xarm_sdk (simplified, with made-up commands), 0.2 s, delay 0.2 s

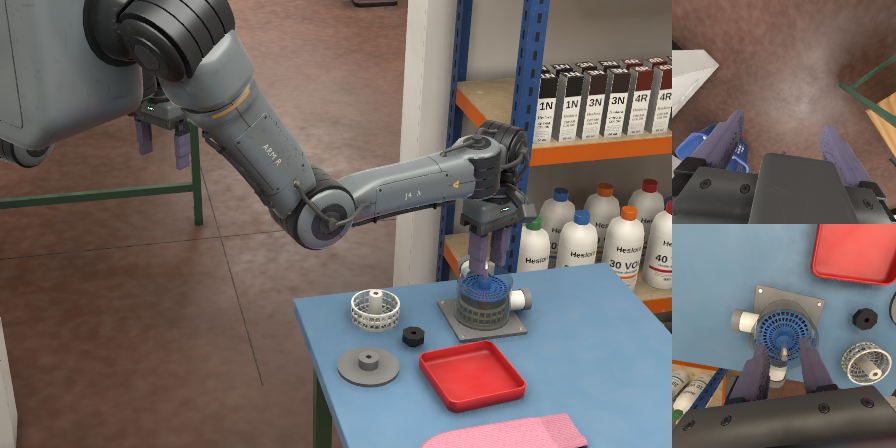R 558 -403 115, -1 0 -100, -96 27 1, 37. L 516 311 110, 0 0 -100, 0 -100 0, 94. Base. Camera -739 -1063 975, 70 52 -49, 61 -79 2
right.set_servo_cartesian([557.6, -403.0, 115.4, 179.7, -0.3, -105.8])
right.set_gripper_position(332)
left.set_servo_cartesian([515.5, 311.4, 109.8, -180.0, -0.1, 0.0])
left.set_gripper_position(850)
base.move(0.0, 0.0, 0.0)

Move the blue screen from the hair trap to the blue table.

right.set_servo_cartesian([556.3, -402.5, 79.2, 180.1, -0.1, -105.6])
left.set_servo_cartesian([515.1, 311.5, 109.8, -180.0, 0.0, 0.0])
base.move(-0.1, 0.0, 0.0)
